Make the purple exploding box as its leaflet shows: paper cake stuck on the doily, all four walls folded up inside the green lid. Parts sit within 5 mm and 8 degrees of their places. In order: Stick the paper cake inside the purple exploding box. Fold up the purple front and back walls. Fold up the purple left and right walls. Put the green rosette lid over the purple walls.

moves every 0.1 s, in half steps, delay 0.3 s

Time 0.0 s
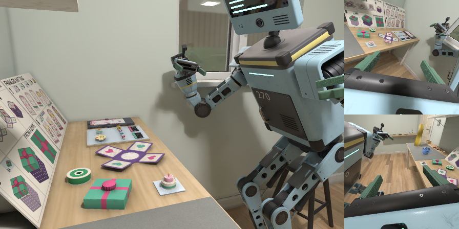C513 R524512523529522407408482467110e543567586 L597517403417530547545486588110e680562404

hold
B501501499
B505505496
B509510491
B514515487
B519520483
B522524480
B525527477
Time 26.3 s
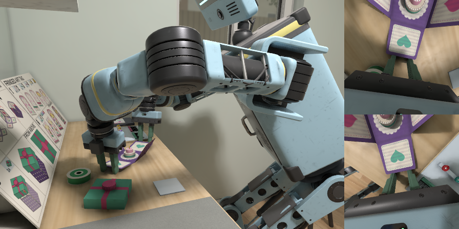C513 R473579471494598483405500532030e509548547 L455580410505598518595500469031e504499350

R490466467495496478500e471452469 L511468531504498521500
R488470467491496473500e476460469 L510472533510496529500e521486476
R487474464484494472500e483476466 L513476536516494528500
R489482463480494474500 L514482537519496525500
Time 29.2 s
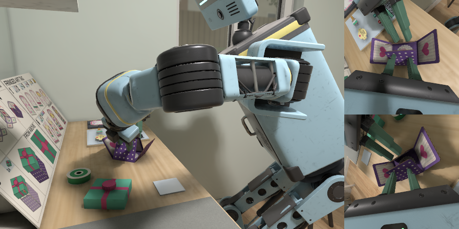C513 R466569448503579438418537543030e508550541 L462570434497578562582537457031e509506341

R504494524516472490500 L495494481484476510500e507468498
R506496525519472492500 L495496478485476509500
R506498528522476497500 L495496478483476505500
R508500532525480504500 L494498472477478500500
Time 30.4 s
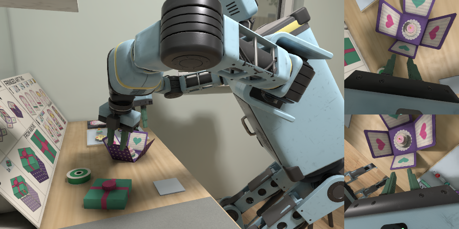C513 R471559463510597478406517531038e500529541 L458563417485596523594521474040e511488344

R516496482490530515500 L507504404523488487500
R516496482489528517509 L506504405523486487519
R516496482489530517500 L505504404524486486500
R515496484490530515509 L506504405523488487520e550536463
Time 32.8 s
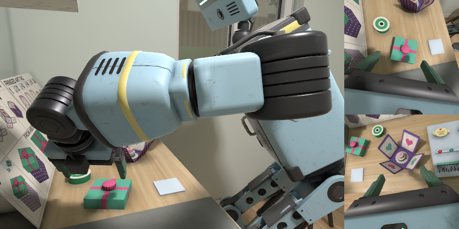C513 R484554452445579472455500589095e501536538 L461562367500581559600500500110e536504321

L510544529
L507540526
L506534525
L503530522
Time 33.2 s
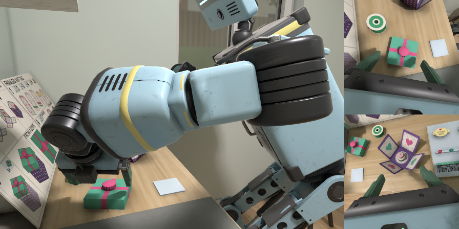C513 R484554452445579472455500589095e501536538 L464572373500581558600500500110e535505321

L501524518
L500518513
L499510507
L500504503
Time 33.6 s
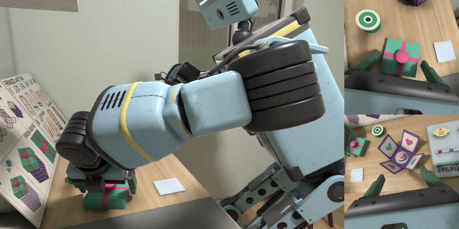C513 R484554452445579472455500589095e501536538 L464578377500581559600500499110e533507323

L500502500
hold
L500500500500498500479
hold
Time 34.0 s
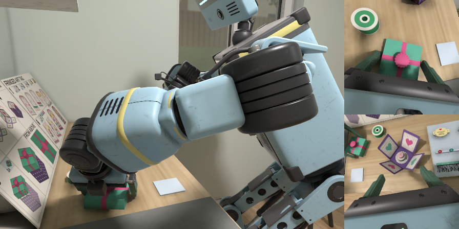C513 R484553452445579472455500589095e501536538 L465580379500581559600500500110e532507323

hold
hold
hold
hold
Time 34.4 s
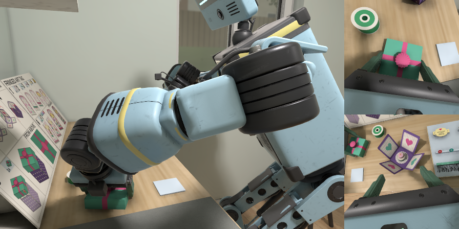C513 R484554452445579472455500589095e501536538 L465580379500581559600500500091e532507323

L500490500
L500478500
L499458502503502500500
L498444506
L494432511507506501500e501490498
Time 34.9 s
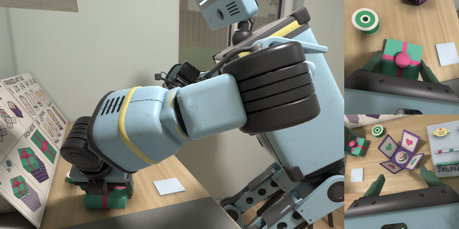C513 R484554452445579472455500589095e501536538 L465577379500581559600500500091e533506322

L491430518513510500500e493494502
L489432524517510498500
L486436527520512498500
L488452521516510500500
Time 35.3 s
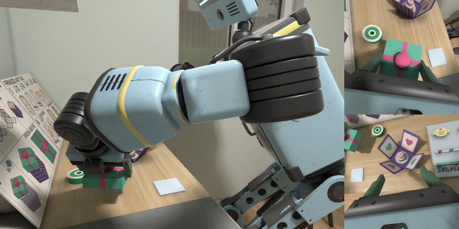C513 R484553452445579472455500589095e501536538 L463564381502577563600500496091e533504322

L494470513510506500500
L498486506
L499496502
hold
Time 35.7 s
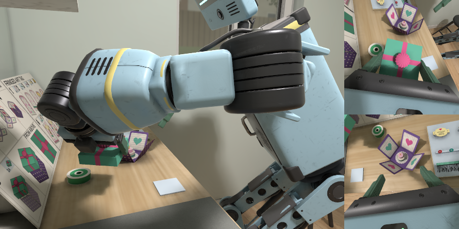C513 R484554452445579472455500589095e501536538 L461553386508570571599500489091e530502325

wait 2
R501500496 B500500498
R502500491500498500500 B500500495
R501500486500496500500 B500500492
R501500480500494500500 B500500489
